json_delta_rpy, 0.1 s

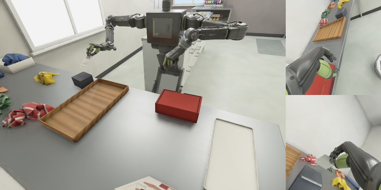R 492 -441 1061, 85 -14 -50, 50 -6 87, 0, tips 16 42 124, 24 53 125, 7 53 125, -10 40 59, -21 40 54. L 416 188 1032, 0 -1 -100, -64 77 -1, 31, tips 15 -24 124, 24 -70 126, 6 -70 125, -10 -40 66, -21 -39 60. Base. Camera 1230 435 1450, -69 -40 -60, -46 89 -6

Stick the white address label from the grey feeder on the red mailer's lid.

{"right": {"position": {"x": 0.2, "y": 0.0, "z": 0.3}, "rotation": {"roll": 0.0, "pitch": 0.1, "yaw": -0.1}}}
